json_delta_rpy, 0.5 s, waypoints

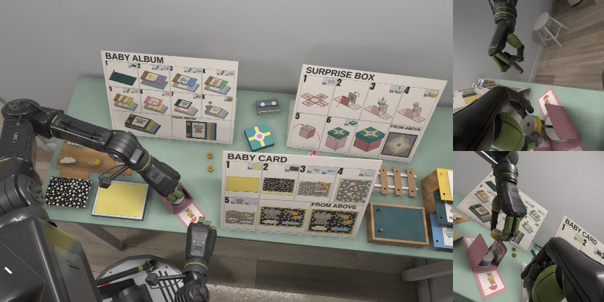R 365 65 113, 23 45 -86, 52 69 50, 0, tips 21 44 80, 18 45 123, 6 44 75, -10 40 66, -22 38 59. L 347 208 106, 24 7 -97, -31 95 -1, 30, tips 16 -25 124, 23 -73 125, 6 -67 126, -10 -43 56, -22 -42 51. Base. Camera 328 -180 1147, 20 37 -91, 88 -47 0

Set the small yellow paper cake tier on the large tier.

{"right": {"position": {"x": -0.1, "y": -0.3, "z": 0.1}, "thumb": {"thumb_x": 0.4, "thumb_y": 0.6, "thumb_z": 0.2}, "index": {"index_x": -0.3, "index_y": 1.6, "index_z": 0.1}, "middle": {"middle_x": 0.4, "middle_y": -0.1, "middle_z": 0.7}, "ring": {"ring_x": 0.0, "ring_y": -0.4, "ring_z": 0.1}, "little": {"little_x": 0.0, "little_y": 0.0, "little_z": -0.1}}, "left": {"position": {"x": 3.1, "y": -0.3, "z": -15.0}, "rotation": {"roll": 0.0, "pitch": 0.0, "yaw": -0.1}, "grip": 0.17, "thumb": {"thumb_x": -1.7, "thumb_y": -4.3, "thumb_z": -1.0}, "index": {"index_x": 0.0, "index_y": -0.6, "index_z": 0.0}, "middle": {"middle_x": 0.0, "middle_y": 5.0, "middle_z": -2.0}, "ring": {"ring_x": 0.1, "ring_y": 1.7, "ring_z": 2.9}, "little": {"little_x": 0.9, "little_y": 0.8, "little_z": 0.9}}, "base": {"forward": 0.3, "left": -0.3, "turn_left": 0.0}}
